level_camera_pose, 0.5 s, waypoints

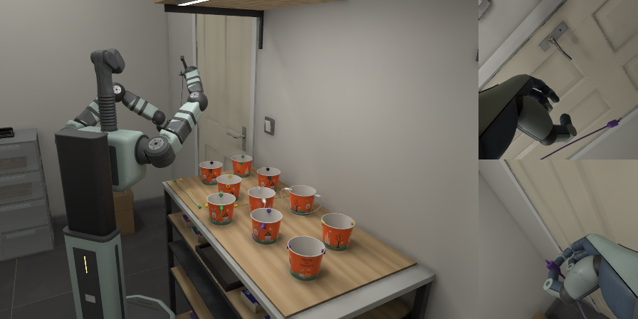R -314 180 1985, -78 18 60, 61 1 79, 2, tips 14 28 90, 15 47 92, 5 38 53, -9 35 47. L -305 455 1903, -18 17 97, -98 0 -18, 14, tips 14 -21 90, 14 -58 92, 5 -37 62, -8 -34 55. Base. Camera 677, 1 32 95, 100 -2 0
R422545746422518560561501579002t500500500i500500500m500500500r500500500 L424614726482517597402500482014t500500500i500500500m500500500r500500500 B500500500

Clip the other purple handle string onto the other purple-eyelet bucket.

R417541749422518560561501579000t501511495i502489494 L424613726482518597402500482014
